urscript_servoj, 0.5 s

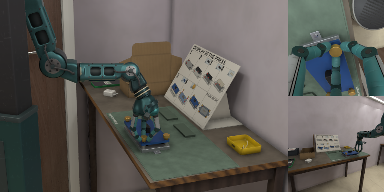R joints 66 9 80 -25 -59 -137, 214 -378 63, 2 4 -100, 20 98 4, 22, tips 0 -20 153, 16 9 154, -17 10 153. Torso joints 836. Base. Camera -1162 -755 731, 91 25 -34, 27 -96 2
servoj([1.1438, 0.1571, 1.3910, -0.4286, -1.0283, -2.3842])
rq_move(217)
set_thumb([0.000, -0.020, 0.153])
set_index([0.016, 0.009, 0.154])
set_middle([-0.017, 0.010, 0.153])
set_torso([0.836])
set_base([0.000, 0.000, 0.0000])

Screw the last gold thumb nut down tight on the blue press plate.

servoj([1.0829, 0.3742, 1.0686, -0.6285, -1.6407, -1.2559])
rq_move(247)
set_thumb([0.000, -0.005, 0.145])
set_index([-0.003, -0.001, 0.141])
set_middle([0.002, -0.001, 0.141])
